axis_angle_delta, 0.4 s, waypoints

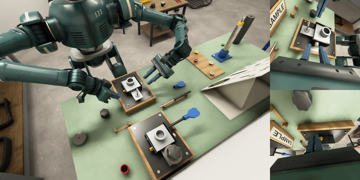R 412 -18 82, 4 55 -83, -99 -9 -12, 4. L 405 158 90, -13 -74 -65, -98 0 19, 28. Base. Camera 782 -88 606, -55 25 -80, 47 88 -5

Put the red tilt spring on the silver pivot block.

right position: 10.2 -4.3 1.0; rotation: -0.43 -0.63 0.65 37.4; gripper: 5.2
left position: 7.8 6.0 1.0; rotation: 0.85 -0.52 -0.07 12.5; gripper: 3.0
base: 0.0 0.0 0.0
